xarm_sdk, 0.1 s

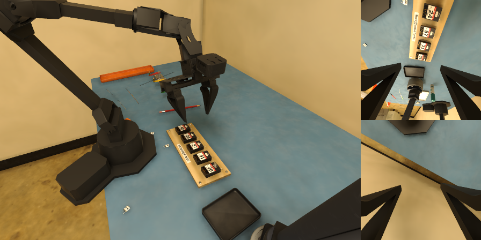R 299 -467 199, 2 2 -100, 4 100 2, 66. L 159 257 162, -19 -29 -94, 89 -45 -4, 66. Camera -192 62 452, 65 46 -61, 54 -84 -5
right.set_servo_cartesian([298.9, -467.4, 199.0, 178.7, 1.3, 177.7])
right.set_gripper_position(850)
left.set_servo_cartesian([158.6, 256.8, 161.9, -177.7, 20.0, 64.1])
left.set_gripper_position(850)

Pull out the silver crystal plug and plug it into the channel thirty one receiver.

right.set_servo_cartesian([298.8, -467.6, 199.0, 178.7, 1.3, 177.7])
left.set_servo_cartesian([146.4, 241.7, 144.7, -178.5, 20.5, 59.3])
